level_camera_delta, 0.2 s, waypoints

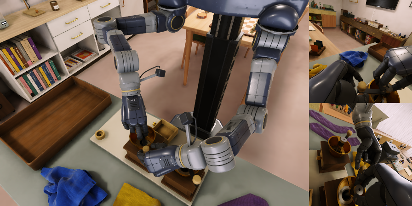R -64 539 381, -1 100 0, 18 0 -98, 17, tips 15 31 124, 25 63 126, 6 63 125, -10 40 60, -21 40 54. L -41 544 308, -36 67 65, 87 -1 49, 16, tips 15 -25 125, 16 -69 126, 6 -43 74, -10 -40 66, -21 -39 59. Base. Camera 1515, -3 73 69, 100 4 0

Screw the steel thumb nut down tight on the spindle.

R501501499500584499485t502512497i498492498m500495498r500501497l500500499 L500499500500500500499t500500500i500501500m501500499r500500500l500499500 B501500500
